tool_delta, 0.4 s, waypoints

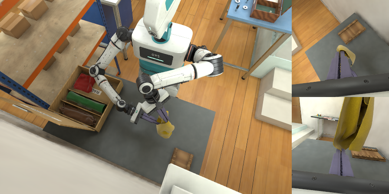R 57 1063 294, 91 18 -38, -39 0 -92, 2. L 85 833 250, 39 87 -30, -77 14 -62, 3. Base. Camera 1983, -2 91 41, 100 2 0

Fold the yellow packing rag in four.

R489498499500500500498 L500500500500500500502 B500500500
